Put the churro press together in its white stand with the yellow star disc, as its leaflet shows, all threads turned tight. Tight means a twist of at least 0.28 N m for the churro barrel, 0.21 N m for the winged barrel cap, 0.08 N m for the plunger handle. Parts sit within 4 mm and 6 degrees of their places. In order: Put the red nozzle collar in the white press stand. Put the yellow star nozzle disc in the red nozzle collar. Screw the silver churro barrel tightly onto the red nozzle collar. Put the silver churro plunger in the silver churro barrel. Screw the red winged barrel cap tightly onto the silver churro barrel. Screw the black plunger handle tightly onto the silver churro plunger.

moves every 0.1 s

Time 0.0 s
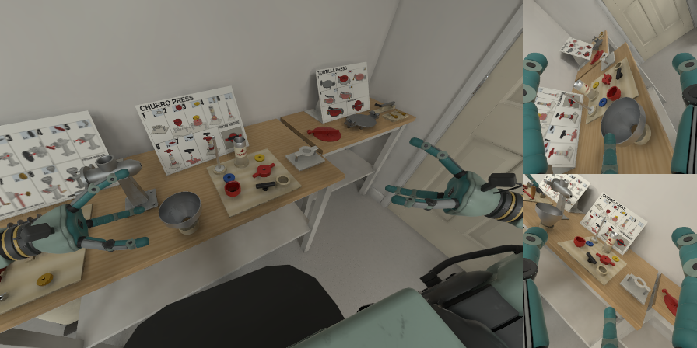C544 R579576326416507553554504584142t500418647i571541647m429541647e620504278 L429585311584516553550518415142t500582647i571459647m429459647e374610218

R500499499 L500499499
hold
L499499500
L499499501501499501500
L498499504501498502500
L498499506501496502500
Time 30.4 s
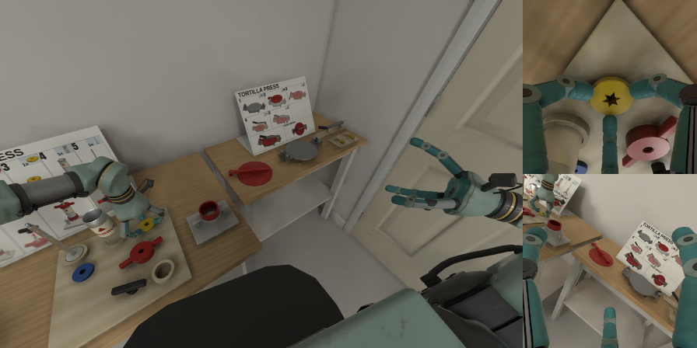C544 R581577326416507554554504584142t500418647i571541647m429541647e621505277 L402642336500600500597500524043t500532633i525486632m475486632e378557275

L518466501
L535460502
L554458504500500499500
L566459505
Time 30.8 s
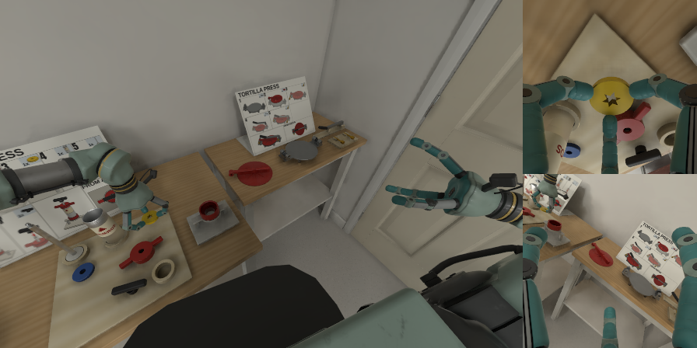C544 R581577326416507554554504584142t500418647i571541647m429541647e621505277 L409632337500600500597500524043t500532633i525486632m475486632e380550277

L573461506
L575462506
L576462506
L575465505
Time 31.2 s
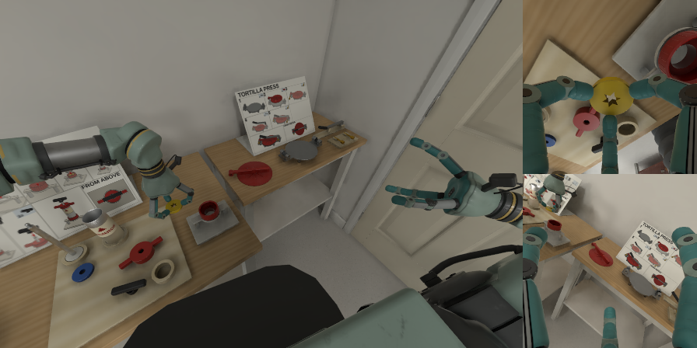C544 R581577326416507554554504584142t500418647i571541647m429541647e621505277 L434619339500600500597500524043t500531633i525486632m475486632e391543286

L570479505
L561496504
L542513503
L524521501
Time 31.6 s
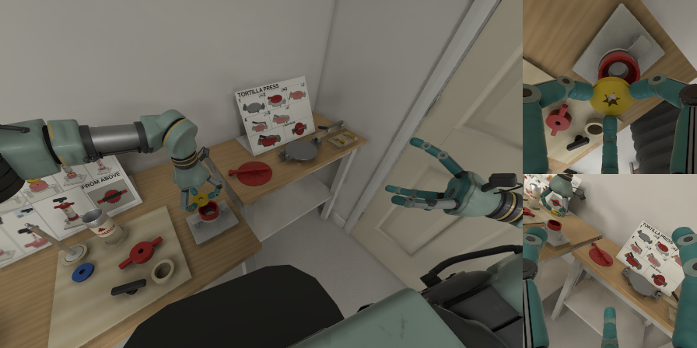C544 R580577326416507554554504584142t500418647i571541647m429541647e620505277 L455615341500600500597500524043t500531633i525486632m475486632e403541294

L509518499
L502511498
hold
hold
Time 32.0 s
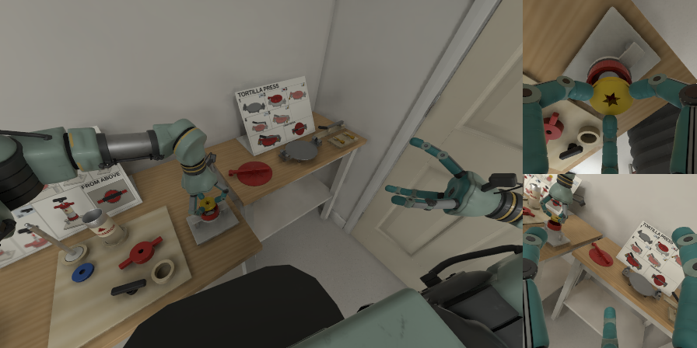C544 R580577326416507554554504584142t500418647i571541647m429541647e621504277 L457620341501600500597499524043t500531633i525486632m475486632e405544296

hold
hold
L499499499
L498501498t500498500i495502498m506503498
L497502498
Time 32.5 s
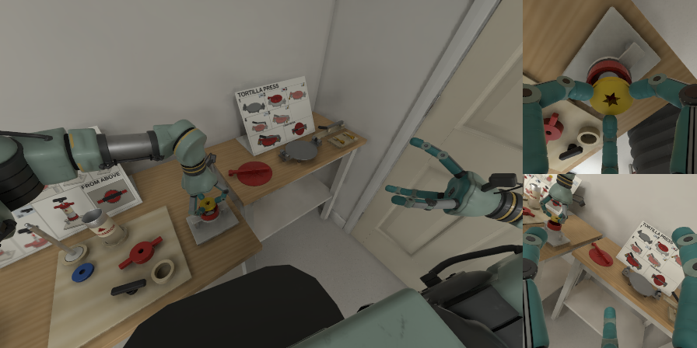C544 R580577326416507554554504584142t500418647i571541647m429541647e620504277 L457620341501600500597499524043t500532633i525486632m475486632e405545296

L496503498500500501500
L496504498
L497504498
L499505498
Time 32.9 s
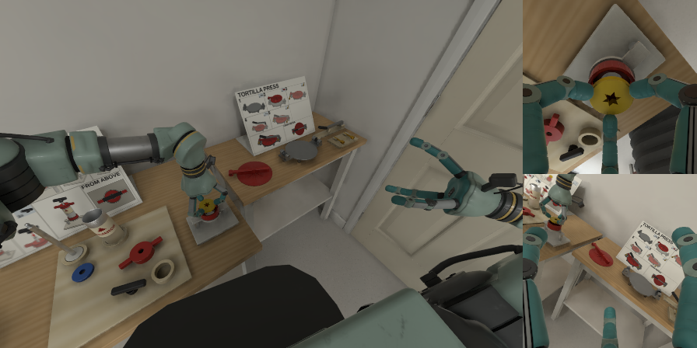C544 R580577326416507554554504584142t500418647i571541647m429541647e621504277 L456622341500600500597500524043t500532633i525486632m475486633e405545296

L499505498
L500505499
L500505499
L500504499
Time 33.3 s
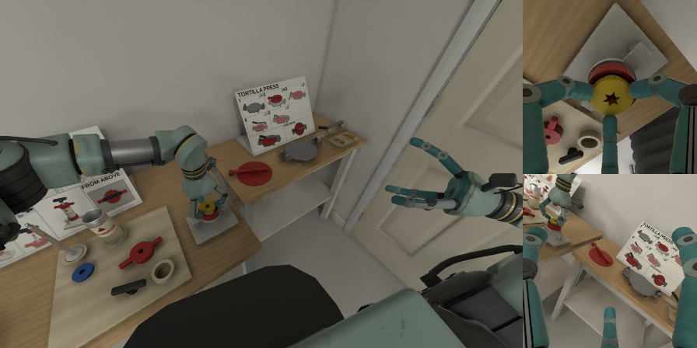C544 R580577326416507554554504584142t500418647i571541647m429541647e621504277 L456624341500600500597500524043t500532633i525486632m475486633e405547296

L499505498
L499505498
L499505498
L500504499
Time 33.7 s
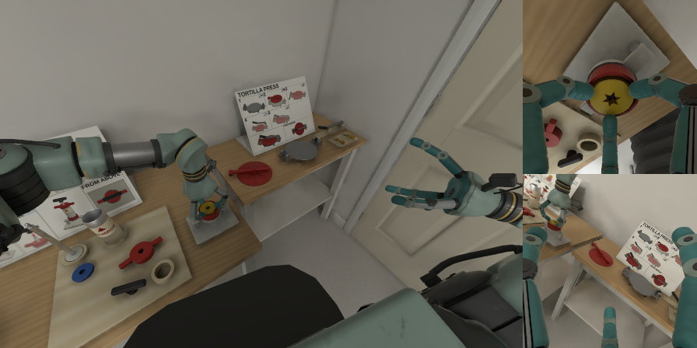C544 R580577326416507554554504584142t500418647i571541647m429541647e621504277 L456626341500600500597500524043t500532633i525486632m475486633e405548296

L499499499
hold
L499498499
hold
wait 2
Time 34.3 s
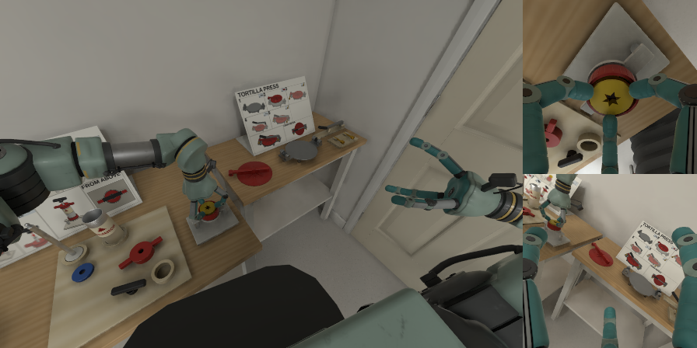C544 R580577326416507554554504584142t500418647i571541647m429541647e621504277 L456626341500600500597500524043t500532633i525486632m475486633e405548296

Lm505502497
Lt500499500i498501499m502501499
Lt500500501i501500500m499500500
Lt500502501i502499500m498499500
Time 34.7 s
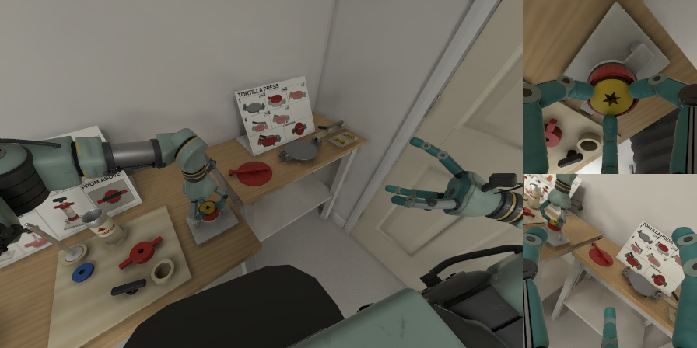C544 R580577326416507554554504584142t500418647i571541647m429541647e621504277 L456626341500600500597500524043t500532634i525486632m475486633e405548296

Lt500504504i503498500m497498500
Lt500505505i504497502m496497502
Lt500508508i506496506m494496506
Lt500509506
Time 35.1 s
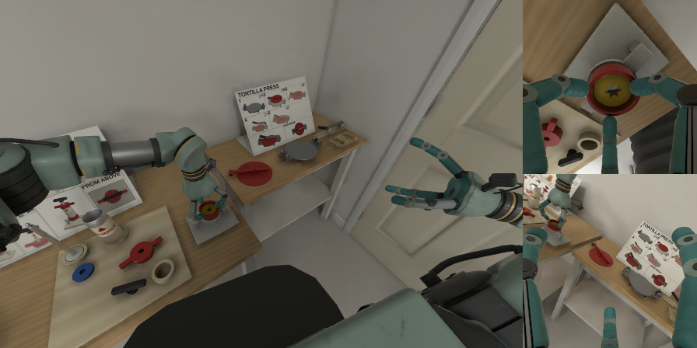C544 R580577326416507554554504584142t500418647i571541647m429541647e621505278 L456625341500600500597500524054t500534638i530483636m470482636e405547296

Lt500507503
Lt500503499
Lt500502497
Lt500502498
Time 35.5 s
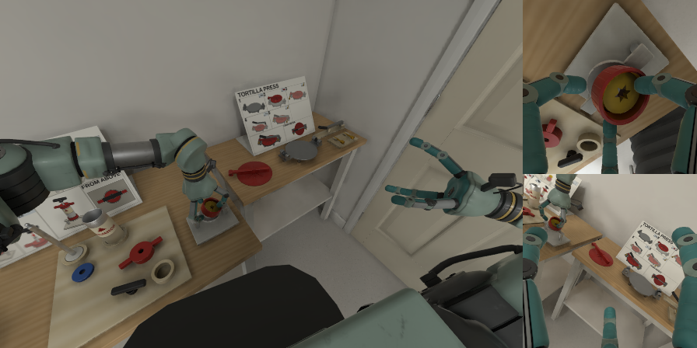C544 R580577326416507554554504584142t500418647i571541647m429541647e621505277 L456626341500600500597500524059t500538637i532482638m468481639e405548296

Lt500501499
L500491498
L500481498t500498499
L500473499t500498501
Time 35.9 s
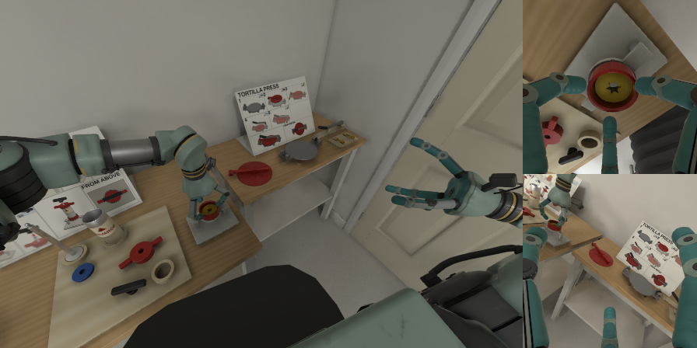C544 R580577326416507554554504584142t500418647i571541647m429541647e621504277 L456623341500600500597500524059t500538636i532482638m468481639e405547296

L500470499t500499502
L499475499t500499502
hold
hold
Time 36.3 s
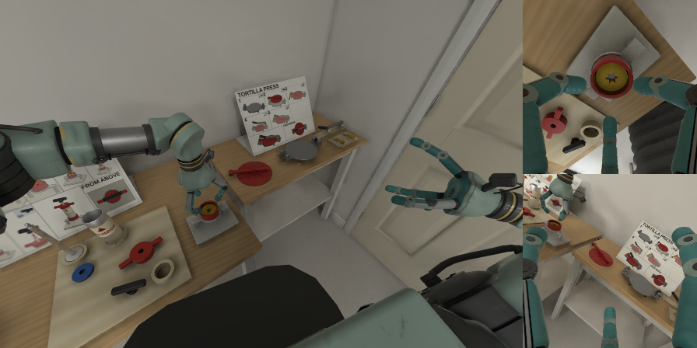C544 R580577326416507554554504584142t500418647i571541647m429541647e620504277 L456616341500600500597500524058t500537638i532482638m468481639e405541295

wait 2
Lt500501501
Lt500509505i507496505m493496505
Lt500524510i520488510m480488510
Lt500533508i532481508m468482508
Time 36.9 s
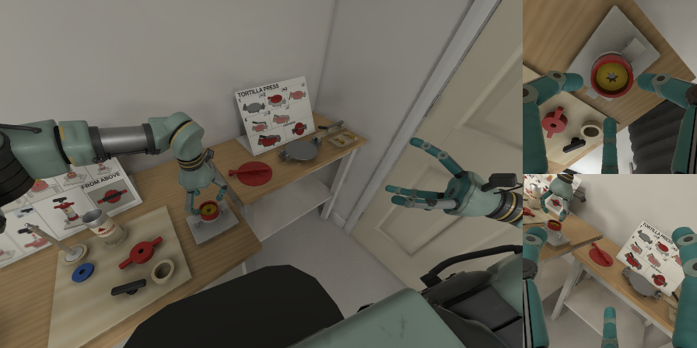C544 R580577326416507554554504584142t500418647i571541647m429541647e621504277 L456616341500600500597500524077t500547644i540477644m460477644e405541295

Lt500533503i530483503m470483503
Li520488499m480489499
Lt500511498i509495498
Lm497498499
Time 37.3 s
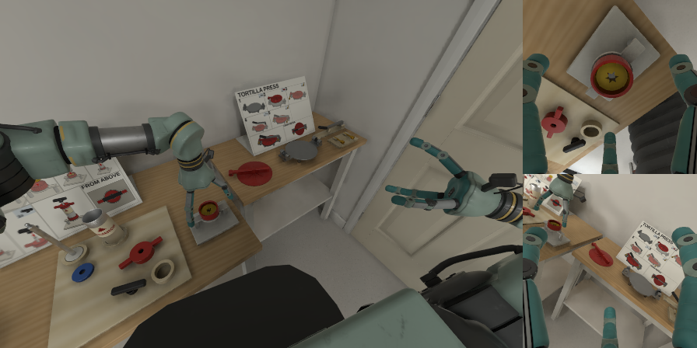C544 R580577326416507554554504584142t500418647i571541647m429541647e621504277 L456616341500600500597500524142t500580647i570459647m430460647e405541295

hold
Lt500501500
Rt500506500i495497500m505497500 L499495498t500492500i495503500m505503500
Rt500512500i490494500m510494500 L496485498502497500500t500487500i489506500m510506500
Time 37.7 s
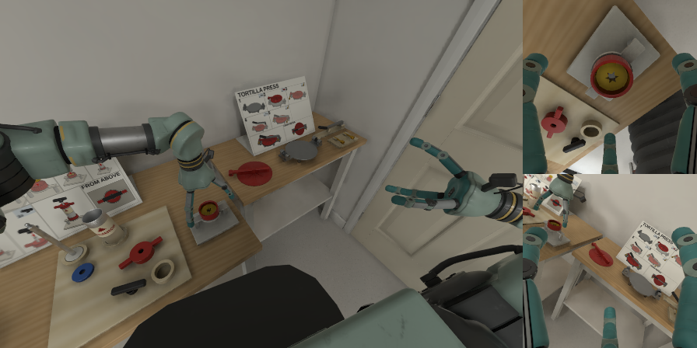C544 R580577326416507554554504584142t500420647i570540647m430540647e621504277 L456616341500600500597500524142t500580647i569460647m430460647e405541295

Rt500511500i490494500m510494500 L490476496506493501500i490506500m510506500
Rt500509499i491495499m509495499 L479475493513485502500t500492500i490506500m509505500
Rt500506500i491495500m509495500 L469480489519477502500t500494500i490506500m509505500
Rt500505500i490495500m510495500 L461487487524471501500t500495500i490506500m509505500
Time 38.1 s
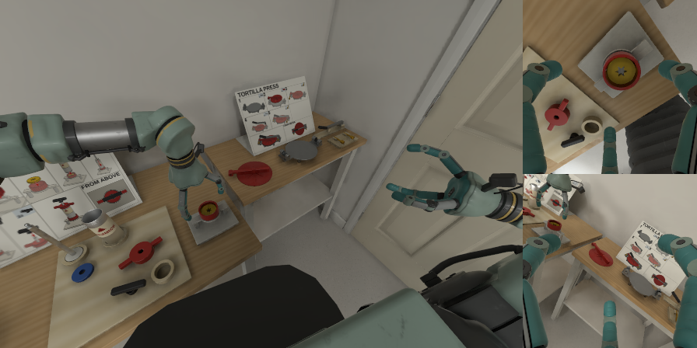C544 R580577326416507554554504584116t500433647i557533647m443533647e620504277 L451609340497599511593499536115t500566647i556468647m443467647e398536290

Rt500506500i490494500m510494500 L457490486527469499500t500495500i490506500m509505500
Rt500507500i496498500m504498500 L456492486528468497500t500494500i490506500m509505500
Rt500508500i496498500m504498500 L454492486528468494500t500492500i490506500m509505500
Rt500508500i497498500m503498500 L450491486527465490500t500492500i490505500m510506500
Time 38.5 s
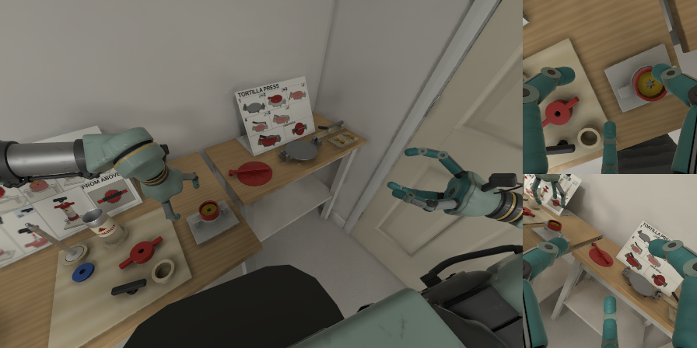C544 R581577326416507554554504584099t500441647i549528647m451528647e621505277 L437606337491592538575481563092t500559647i544475647m454473647e384537279

Rt500501501i492495500m508495500 L444490485524463486500t500492500i496502500m509505500
Rt500497500i500499500m500499500 L438489484518459481500t500492500i496502500m504502500
Rt500502500i501500500m499500500 L433488483510457477500t500492500m503502500
Rt500505499i495497499m505497499 L434489484500458475500t500501500i497502500m503502500
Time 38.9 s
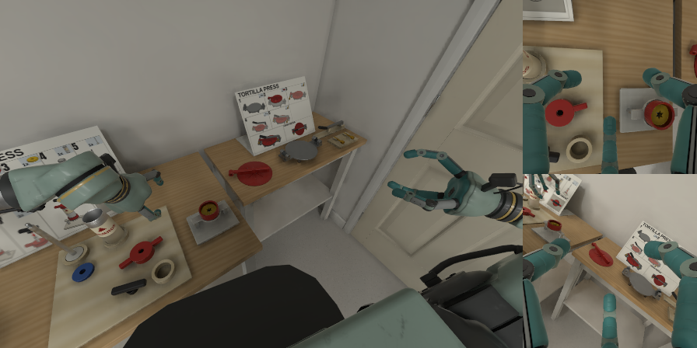C544 R581577326416507554554504584091t500442647i545526647m455526647e621505278 L421604334488584552544457579077t500550647i539478647m461477647e369543262

Rt500517498i479488496m521488496 L438489486491460476500t500491498i485509496m516509496
Rt500502500i501501500m499501500 L445489489484464478500t500495500i500501500m501500500
L450489491480466480500t500488499i491505498m510506498
L454490492477467482500t500500501i507496501m493496501
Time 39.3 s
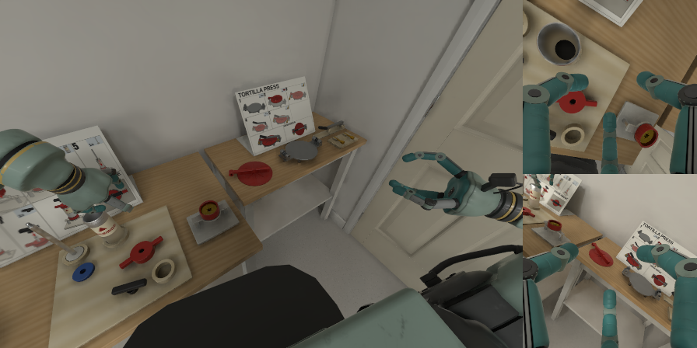C544 R581577326416507554554504584080t500450647i540523647m460523647e621505278 L400601330491593536490463592060t500541646i532482646m468481646e363545252

Rt500497500 L456491491476468485500
L458494492476469488500i507496501
L462499492478473491500
L472509494484480494500
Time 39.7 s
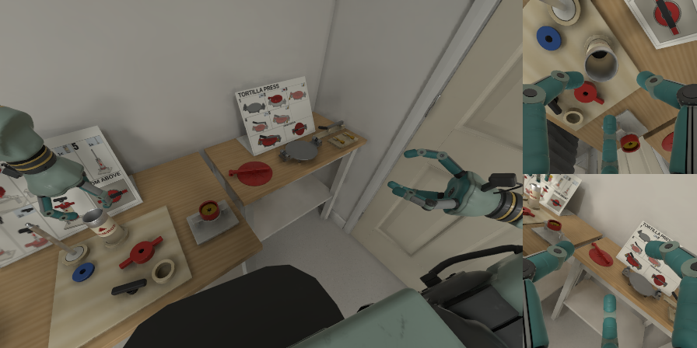C544 R581577326416507554554504584090t500447647i546526647m454526647e621505278 L386599327498600509454491588069t500543647i537479646m464479646e365542254

L483516496490488497500
L492515497496494499500
hold
hold
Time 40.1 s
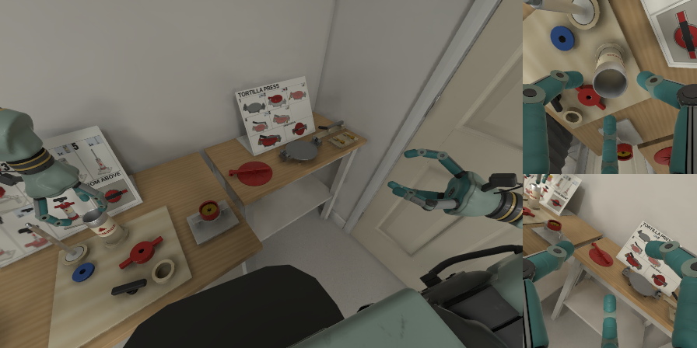C544 R581577326416507554554504584090t500447647i546526647m454526647e621505277 L382604325500600500445500583069t500543647i537479646m463479646e366543257

hold
hold
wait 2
R499498498
hold
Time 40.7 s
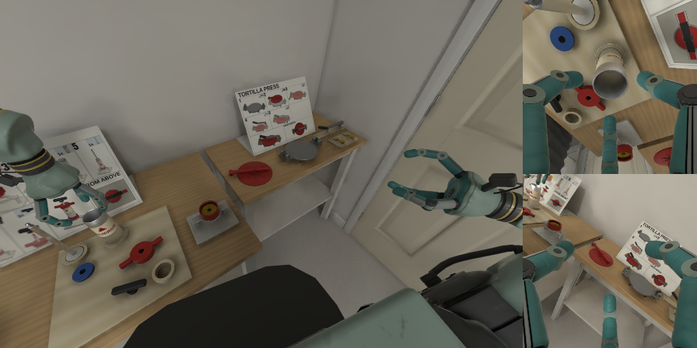C544 R581577326416507554554504584090t500447647i546526647m454526647e621505278 L382604325500600500445500583069t500543647i537479646m463479646e366543257

hold
R500498498
R500498498
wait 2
R499499498
R496499496501498500500
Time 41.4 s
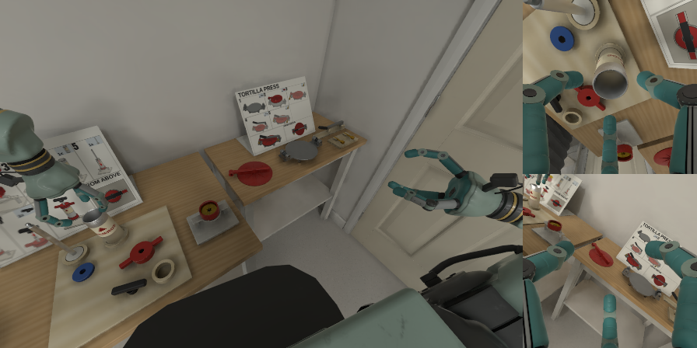C544 R581576326416507554554504584090t500447647i546526647m454526647e621504277 L382604325500600500445500583069t500543647i537479646m463479646e366543257

R491501494503495501500
R484502490505490501500
R477504486507486502500
R471505481510482502500
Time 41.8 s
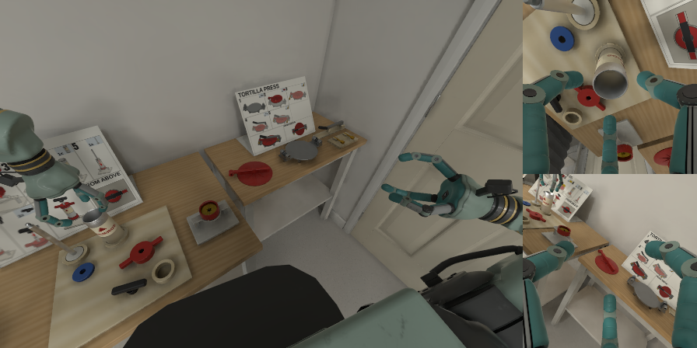C544 R576577323412504547547501588090t500447647i546526647m454526647e623507277 L382604325500600500445500583069t500543647i537479646m463479646e366543257

R466506475514478503500
R463506470518475503500
R461507465522472503500
R460508461526469504500e517540503
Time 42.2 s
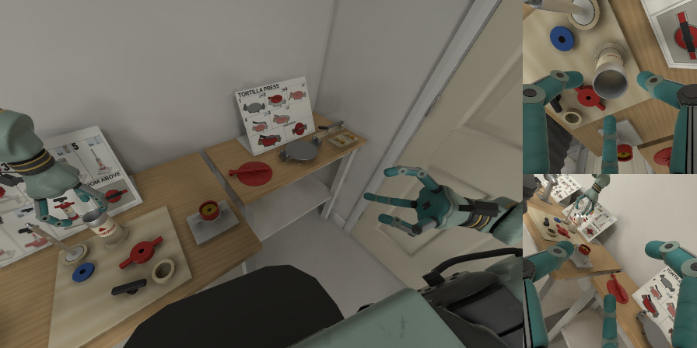C544 R563580313402494519520483596090t500447647i546526647m454526647e627516278 L382604325500600500445500583069t500543647i537479646m463479646e366543257

R460510458532467505500e517545504
R462512456537466506500e515550507
R465516457543466507500e513553509
R467521459548466508500e510556512
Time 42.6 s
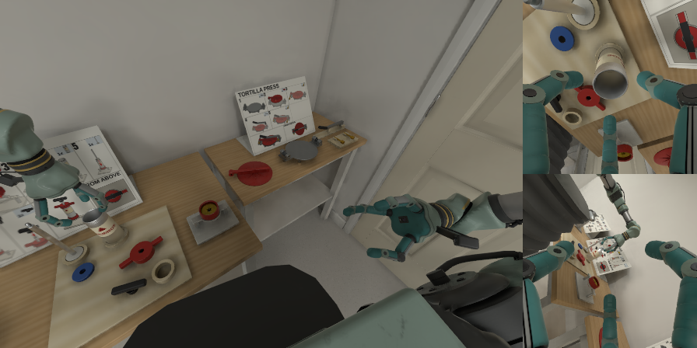C544 R551584298403488478488445583090t500447647i546526647m454526647e632530280 L382604325500600500445500583069t500543647i537479646m463479646e366543257

R470527464553467510500
R471532472557468511500
R472536482561470513500
R470539494564472514500
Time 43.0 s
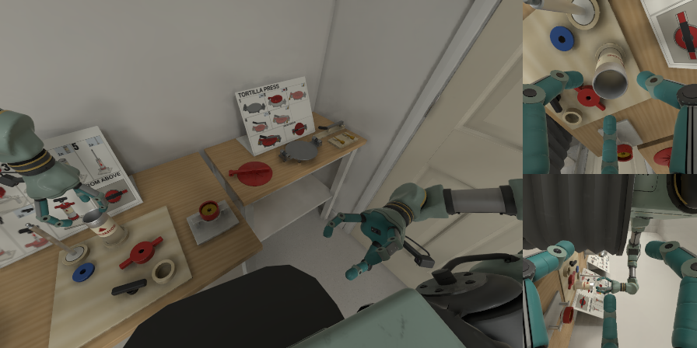C544 R542595289418503443477407528090t500447647i546526647m454526647e634549285 L382604325500600500445500583069t500543647i537479646m463479646e366543257

R466540507567475516500
R462537521568478518500
R457532533568481519500
R454524543567483519500
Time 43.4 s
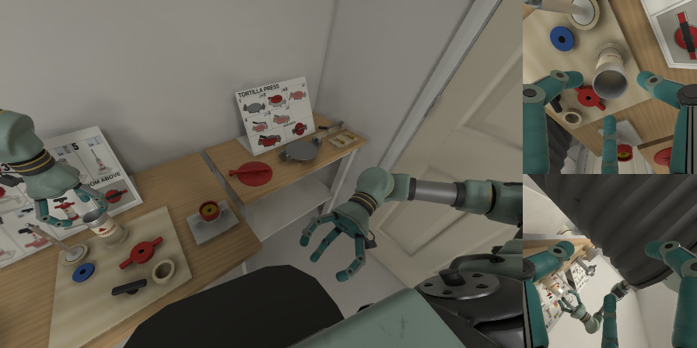C544 R531608295430534437498412453090t500447647i546526647m454526647e629567292 L382604325500600500445500583069t500543647i537479646m463479646e366543256

R451515550565486519500e472544530
R451505553562488517500e470538530
R452497553557490515500e470535528
R455490551552492513500e469529527
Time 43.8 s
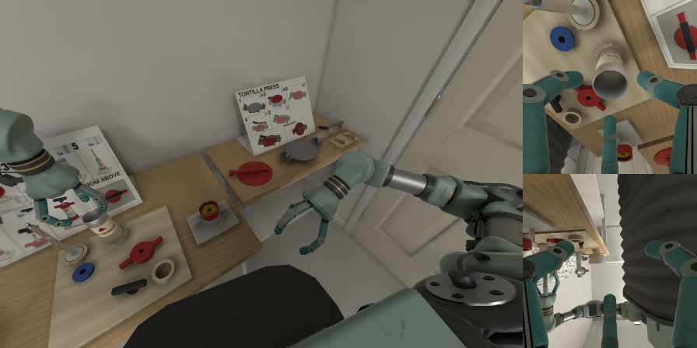C544 R516611313429557459520461410090t500447647i546526647m454526647e621580302 L382604325500600500445500583069t500543647i537479646m463479646e366543256

R459486547547494511500e471525524
R464483543542497509500e471520522
R469482537537498507500e474516519
R473482533532499505500e478513517
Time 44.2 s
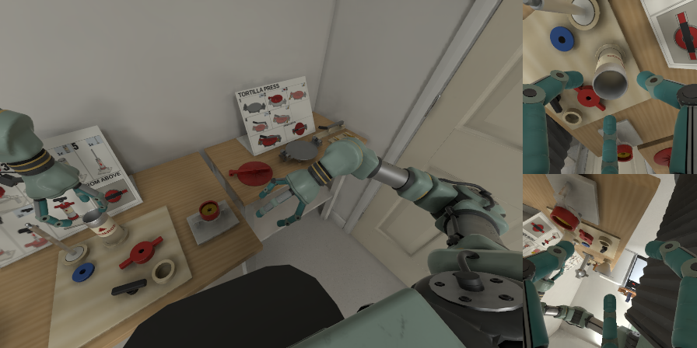C544 R504606327425564484527507404090t500447647i546526647m454526647e612586309 L382604325500600500445500583069t500543647i537479646m463479646e366543256

R477482527527500504500e479510515
R481483523523501503500e482509513
R485485519519501503500e483506511
R488486515515501502500e487505509
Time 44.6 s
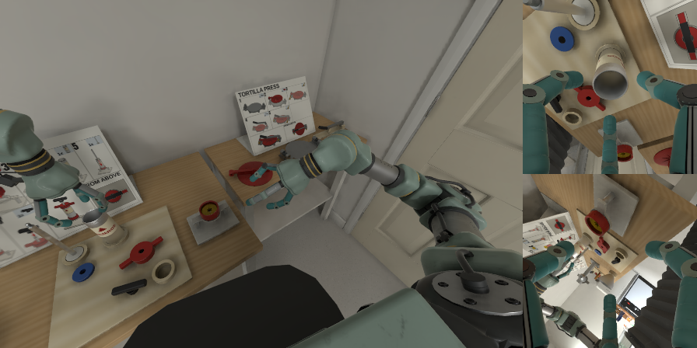C544 R498601336423563500526532409090t500447647i546526647m454526647e606589313 L382604325500600500445500583069t500543647i537479646m463479646e366543256

R492489511511501502500
R495492506
hold
R499497500502500500500
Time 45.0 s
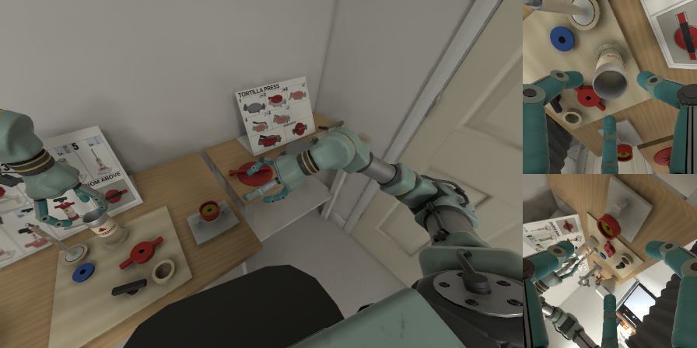C544 R496599338422562505525539411090t500447647i546526647m454526647e604590315 L382604325500600500445500583069t500543647i537479646m463479646e366543256

R500499499501500500500
R500499499
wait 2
Rt500501500i485492500
hold
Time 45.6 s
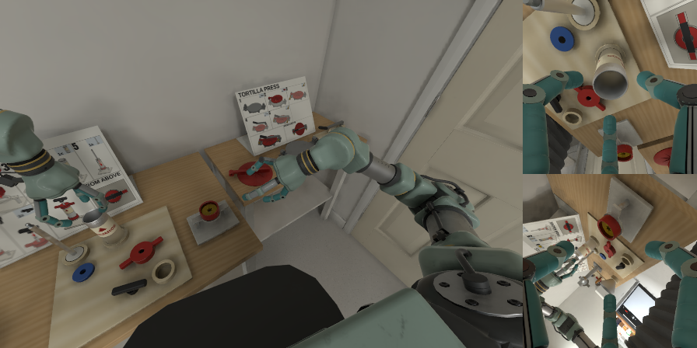C544 R496599338422562505525539411088t500447647i543525647m454526647e604590315 L382604325500600500445500583069t500543647i537479646m463479646e366543256

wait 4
Ri500499500
hold
hold
L501507499
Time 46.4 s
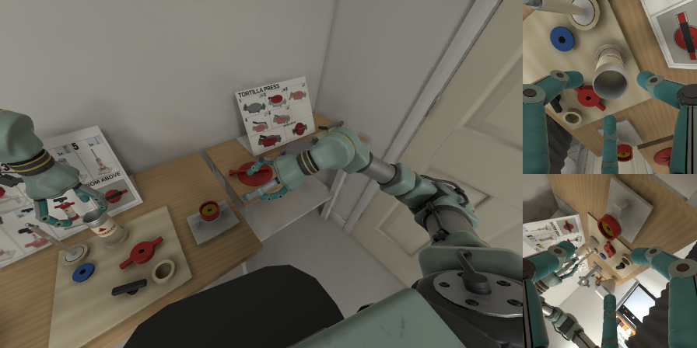C544 R496599338422562505525539411078t500448647i531518647m454526647e604590315 L382604325500600500445500583069t500543647i537479646m463479646e366543256

L502515499
L502524499
L501527499
L501525499
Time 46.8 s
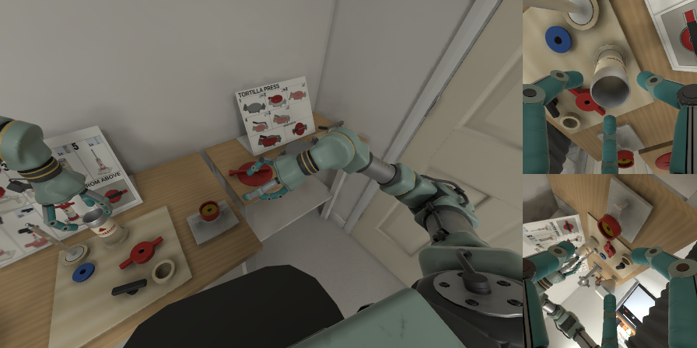C544 R496599338422562505525539411078t500448647i531518647m454526647e604590315 L383609325500600500445500583069t500543647i537479646m463479646e366547257

L501522499
L501514499
hold
hold
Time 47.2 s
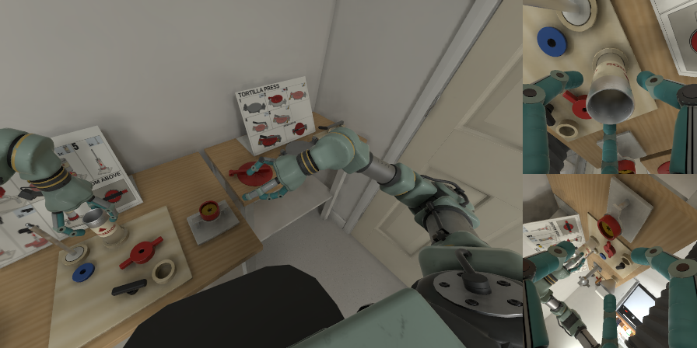C544 R496599338422562505525539411078t500448647i531518647m454526647e604590315 L383616325500600500445500583069t500543647i537479646m463479646e366550257

hold
hold
Lt500491500i493504500m507504500
Lt500488500i490506500m510506500
Lt500488500i490506500m510506500
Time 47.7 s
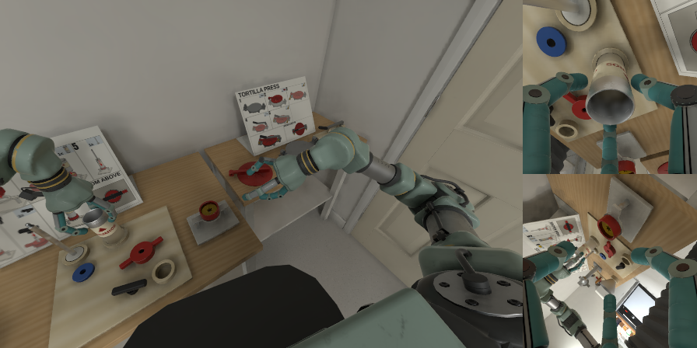C544 R496599338422562505525539411078t500448647i531518647m454526647e604590315 L383616325500600500445500583053t500534647i530483646m470483646e366550257

Lt500496499i496502499m504502499
Lt500492497i491505497m509505497
Lt500486495i484509494m516510494
Lt500484494i481511492m520512492
Lm519511492
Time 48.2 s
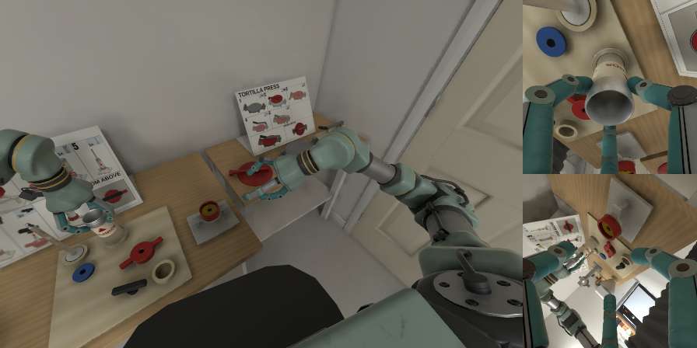C544 R496599338422562505525539411078t500448647i531518647m454526647e604590315 L383616325500600500445500583045t500530646i526485646m474484646e366550257

R497503499 L500492499
R490510499 L500481499
R483518499 L507467500500495500500m518512492
R478524500 L518456503500487500500
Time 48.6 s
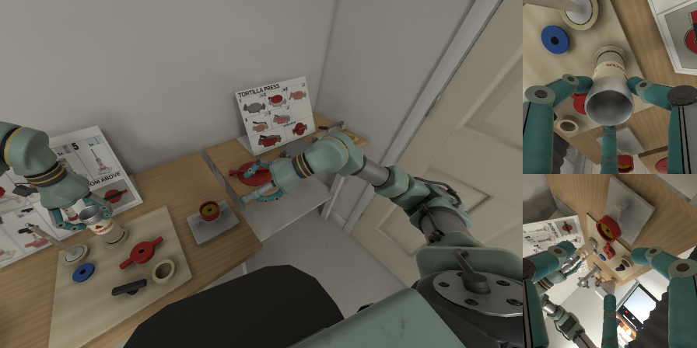C544 R493603338422562505525539411078t500448647i531518647m454526647e602592315 L384611325500600500443500582045t500530646i526485646m474484646e366548257

R476527500 L535455507500475500500
R476528500 L552463510500463500500
R476528500 L564473513499454500500
R476527500 L570480514499449500500
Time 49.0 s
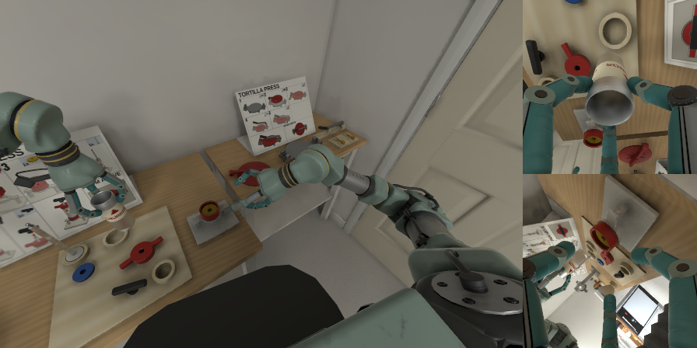C544 R486611339422562505525539411078t500448647i531518647m454526647e595598316 L397600328500600500420500560045t500530646i526485646m474484646e370543263

R475527501 L572483514499447500500
R475527500 L572484514500446500500
R475527500 L572484514500446500500
R475527500 L572484514500446500500
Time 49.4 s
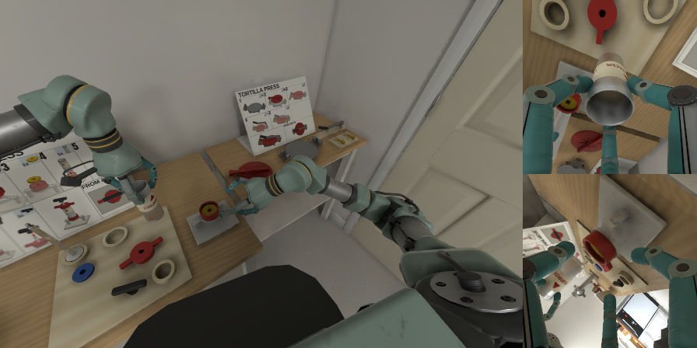C544 R477621339422562505525539411078t500448647i531518647m454526647e588605316 L422595333500600500400500498045t500530646i526485646m474484646e379543275

R475526500 L572484514500446500500
R475524500 L572484514500446500500
R475519500 L571485514500448500500
R475515500 L568489513500450500500
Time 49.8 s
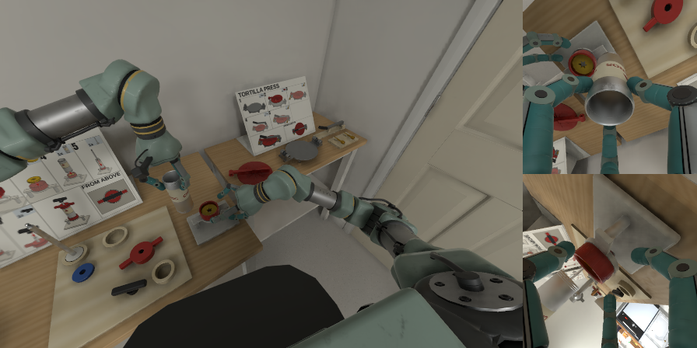C544 R469629340422562505525539411078t500448647i531518647m454526647e581610316 L445591338500600499417499444045t500530646i526485646m474484646e394544288

R476511501 L556497510500459500500
R477507500 L537509506501472499500
R482504500 L519513502501485499500
L506511500
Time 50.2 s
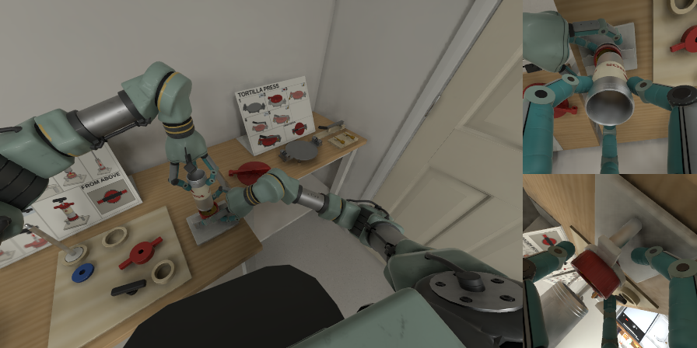C544 R462632340422562505525539411078t500448647i531518647m454526647e573613316 L457593340500600500439500421045t500530646i526485646m474484646e404547295

R494499499
Lm517513492
L500498498500500500500
L500498498
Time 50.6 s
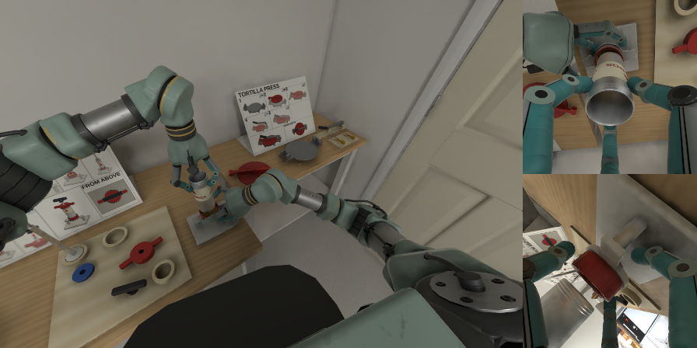C544 R462632340422562505525539411078t500448647i531518647m454526647e572613317 L457594341500600500439500421045t500530646i526485645m473485646e405549295

Rt500511500m508495500
Rt500516500m515492500
Rt500514500
R500499498t500510500
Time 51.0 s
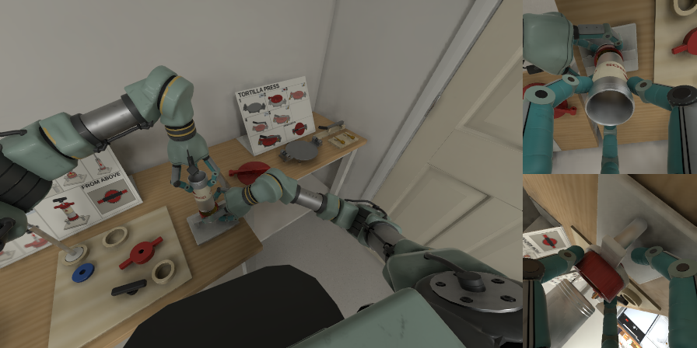C544 R461632341422562506525539411064t500459647i531518647m464522647e572613317 L457594341500600500439500420045t500530646i526485645m473485646e405548295

Rt500513499m511493499
Rt500518497m511492498
Rt500521495
Rt500523492
Rt500525490
Rt500525489
